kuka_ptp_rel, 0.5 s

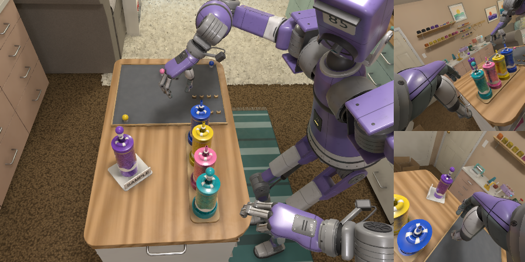R joints 108 55 -68 124 65 -88 59, 485 -159 199, 0 0 -100, 99 11 0, 43, tips 15 18 124, 24 76 125, 6 76 125, -10 40 66. L joints 85 113 -62 124 143 -37 -40, 381 321 224, 21 -36 -91, -80 47 -38, 85, tips 15 4 124, 24 -97 125, 7 -97 125, -10 -40 66. Torso joints 454. Base. Camera 622 542 849, -18 -62 -76, -97 23 5

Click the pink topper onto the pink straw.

R: PTP_REL {A1 -8.39, A2 17.02, A3 1.68, A4 -2.00, A5 -1.69, A6 10.45, A7 -6.74}
